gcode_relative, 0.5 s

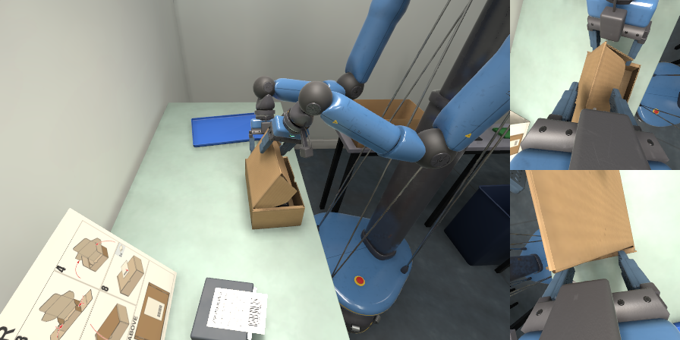R 484 -138 94, 8 43 -90, 98 -22 -2, 80. L 497 -38 190, 24 -42 -88, -96 4 -28, 58. Base. Camera 732 532 635, -23 -72 -65, -96 28 2

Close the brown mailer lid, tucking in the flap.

T1 G91 G1 X0.0 Y0.0 Z0.0 A0.0 B0.0 C0.0 S81.1
T2 G91 G1 X-0.7 Y0.3 Z-6.9 A0.0 B0.0 C0.0 S58.1
